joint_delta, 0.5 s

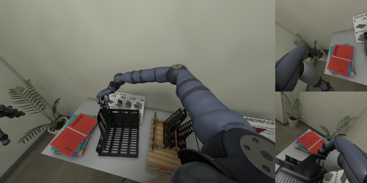R joints 88 27 -105 79 124 -38 -24, 569 1 1163, -21 20 -96, 48 88 8, 0, tips 15 40 124, 24 52 124, 6 52 124, -10 43 56, -22 41 51. L joints 48 64 -22 127 64 -98 43, 469 310 1327, 0 0 -100, -100 0 0, 96, tips 15 12 123, 21 -106 124, 4 -106 125, -12 -107 122, -28 -104 102. Torso joints 938. Base. Head -26 43. Camera 125 -35 1655, 66 -32 -68, -43 -90 0

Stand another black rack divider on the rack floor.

R489503501498496504493500t501533482i497488495m499483490r500500500l500500500 B500500500
